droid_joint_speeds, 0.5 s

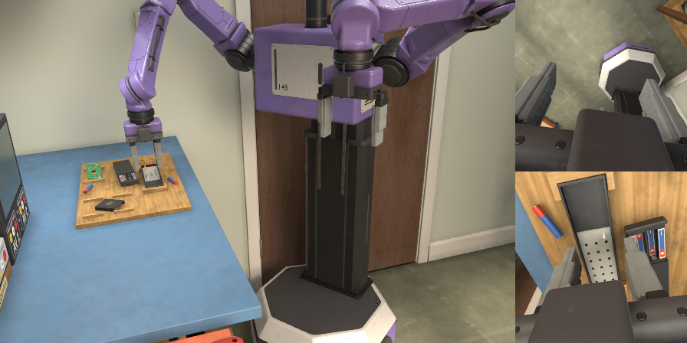R joints 144 20 7 110 -22 -46 -21, 476 -277 65, 0 -1 -100, 80 -59 0, 49. L joints 152 52 35 99 -25 -103 61, 488 327 250, 0 0 -100, 0 -100 0, 94. Torso joints 696. Camera 1266 699 526, -74 -56 -38, -59 80 -4

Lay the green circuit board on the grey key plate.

[-0.15, 0.33, -0.15, -0.50, -0.03, -0.38, -0.39, 0.41, 0.00, 0.01, 0.00, 0.00, -0.01, 0.00, 0.00, 0.00, 0.002]
